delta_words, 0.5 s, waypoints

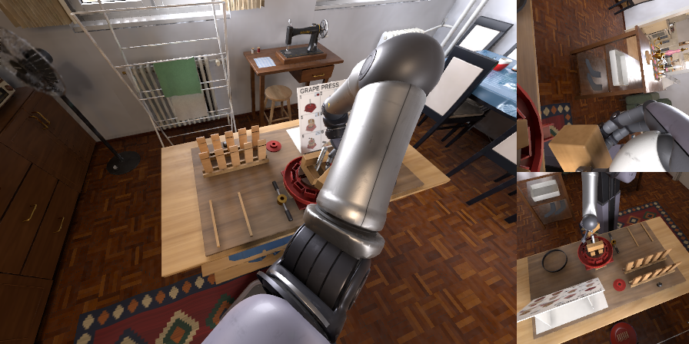R 249 482 367, -28 93 -24, 70 2 -72, 23, tips 12 20 104, 20 55 106, 5 56 105, -8 36 47. Base. Head -46 53. Camera 684, 0 80 60, 100 0 0

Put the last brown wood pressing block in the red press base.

R right 13 down 11 away 39 tipnear 1 cw 26 tipright 1 close 15t502518494i499489497m500492497r500499501 B500500500
